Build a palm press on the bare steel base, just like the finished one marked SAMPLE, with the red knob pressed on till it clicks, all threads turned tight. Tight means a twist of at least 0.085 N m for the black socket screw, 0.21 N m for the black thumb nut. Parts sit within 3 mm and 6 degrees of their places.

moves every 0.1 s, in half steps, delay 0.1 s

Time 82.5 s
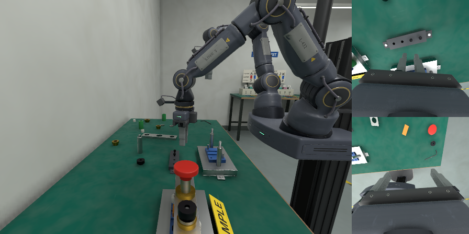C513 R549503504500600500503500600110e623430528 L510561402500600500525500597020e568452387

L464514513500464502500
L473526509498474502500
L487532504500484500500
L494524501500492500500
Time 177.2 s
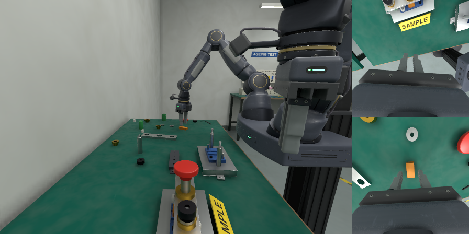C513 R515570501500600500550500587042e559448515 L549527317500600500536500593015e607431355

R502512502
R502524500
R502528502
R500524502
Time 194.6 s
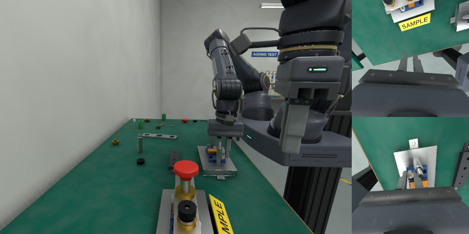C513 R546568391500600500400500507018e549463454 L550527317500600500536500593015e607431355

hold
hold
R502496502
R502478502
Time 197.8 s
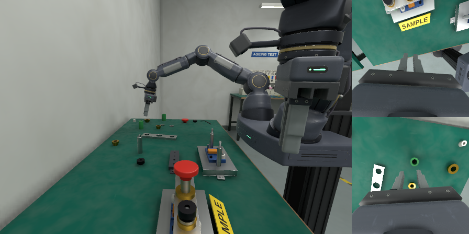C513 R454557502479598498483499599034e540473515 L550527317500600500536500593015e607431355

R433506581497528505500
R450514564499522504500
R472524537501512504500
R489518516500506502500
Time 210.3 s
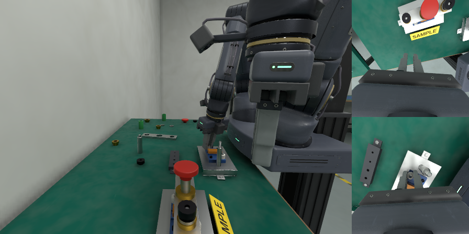C513 R536568410488597521587500549016e564445434 L534527307500600500536500593015e592431346

hold
R502498502
R503482504
R503462504
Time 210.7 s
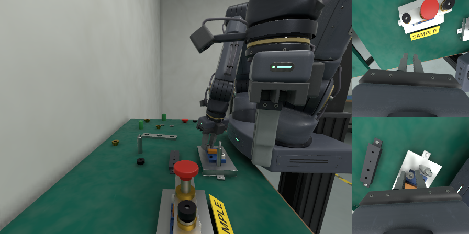C513 R535567410488597522587500549026e564445434 L534527307500600500536500593015e592431346

R502444502
R502436502
R502432502
R503432504
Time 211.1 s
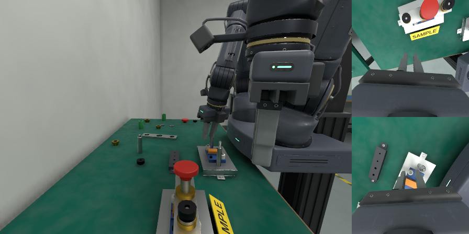C513 R536555410488597521587500549026e567439441 L534527307500600500536500593015e592431346

R494440523
R482454550498500500500
R471476576496500499500
R464496594495500497500
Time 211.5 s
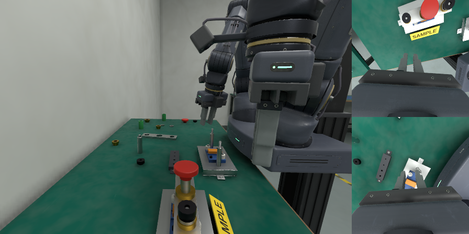C513 R532544419488597520587501549026e569432455 L534527307500600500536500593015e592431346

R461508602
R459508603498500498500
R461508600495500497500
R461508602495500497500
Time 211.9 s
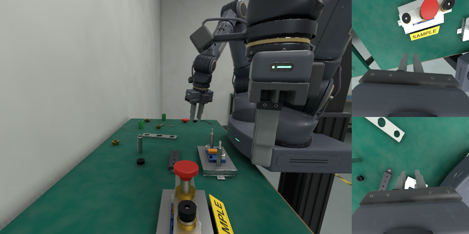C513 R523546441491598517587500549026e566430469 L534527307500600500536500593015e592431345

R460508605496500499500
R460508605496500499500
R461508602496500499500
R460508607496500499500
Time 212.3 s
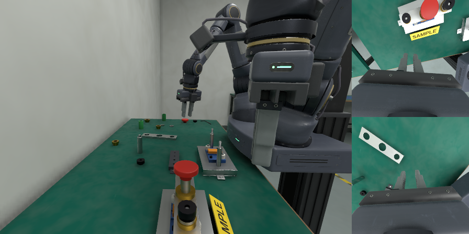C513 R516548460492599514587500549026e564430478 L534527307500600500536500593015e592431345

R460508605496500499500
R462508604495500497500
R459508603
R459508603496500499500
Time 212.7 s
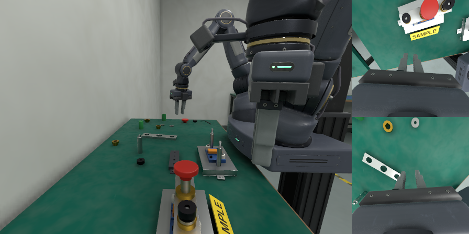C513 R507550482494599510587500549026e561432490 L534527307500600500536500593015e592431345

R461508600496500499500e478522551
R461508602496500499500
R462508604498500498500
R459508603495500497500
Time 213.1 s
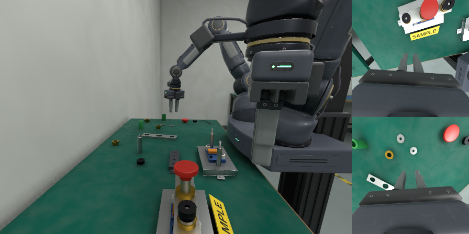C513 R497552507496600507587500549026e556438502 L534527307500600500536500593015e592431346

R459508603
R461508600496500499500
R461508600496500499500
R461508600496500499500
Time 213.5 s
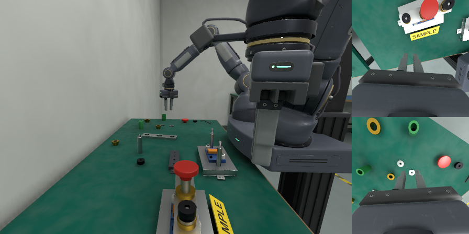C513 R490553526498600503587500549026e551444509 L534527308500600500536500593015e592431346

R461510600498500498500
R462514596498500498500
R472524572498500498500
R485536543
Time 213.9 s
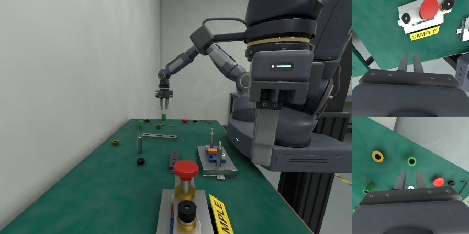C513 R481556547500600501587500549026e544455518 L534527308500600500536500593015e592431346

R496530513
R500512502
hold
hold
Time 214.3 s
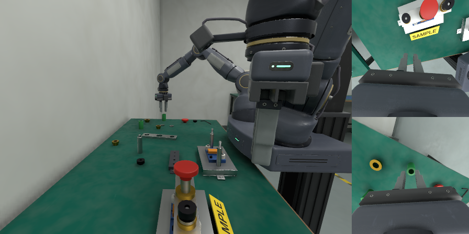C513 R480562550500600500587500549026e540461521 L534527308500600500536500593015e592431346

R502498500500500500518
hold
hold
hold
hold
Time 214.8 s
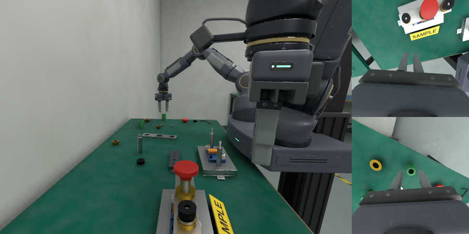C513 R480561550500600500587500549044e540461521 L534527308500600500536500593015e592431346

hold
R502504500
R504520499
R508534499
R506536499
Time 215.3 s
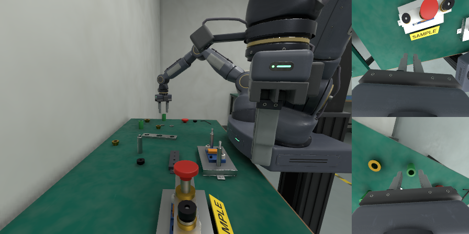C513 R481565550500600500587500549044e539463521 L534527308500600500536500593015e592431346

R502530502
R502518500
hold
hold
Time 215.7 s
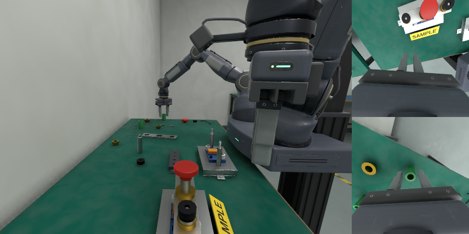C513 R481570550500600500587500549044e538465522 L534527308500600500536500593015e592431346

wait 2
R500498500500500500460
R502498500500500500460
R502498500500500500460
R502498502500500502460
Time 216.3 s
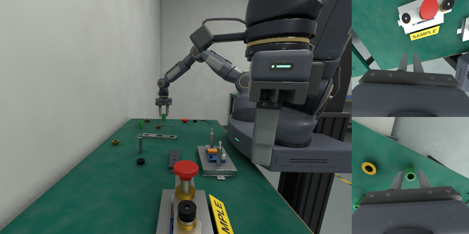C513 R481570550500600500587500549034e538465522 L534527308500600500536500593015e592431346

hold
R502498500
hold
hold
R503474495
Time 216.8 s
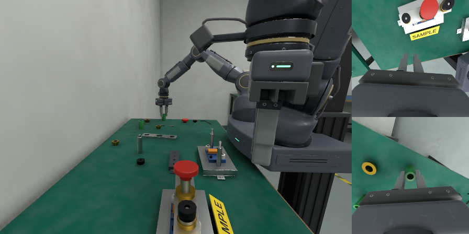C513 R481570550500600500587500549027e538465522 L534527308500600500536500593015e592431346

R508452486500498500500
R523448455500492500500
R537462424500488500500
R544470407500486500500
